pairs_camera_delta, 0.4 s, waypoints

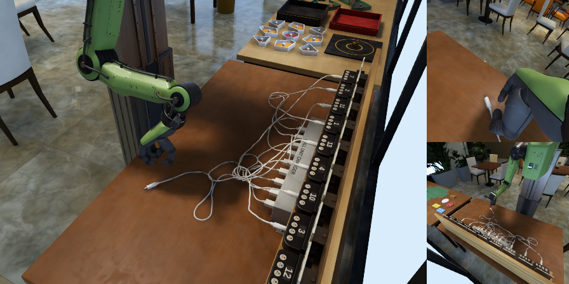R -149 68 936, 13 89 43, -96 1 28, 8, tips 17 31 106, 18 63 107, 7 44 74, -10 40 66. Base. Camera 1536, 1 -76 -65

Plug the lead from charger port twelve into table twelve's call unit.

position x=-8 y=+20 z=+19 rotation rx=+3.3 ry=-0.3 rz=+5.7 grip=-1 thumb thumb_x=+0 thumb_y=+0 thumb_z=+0 index index_x=+0 index_y=-1 index_z=+0 middle middle_x=+0 middle_y=+0 middle_z=+0 ring ring_x=+0 ring_y=+0 ring_z=+0
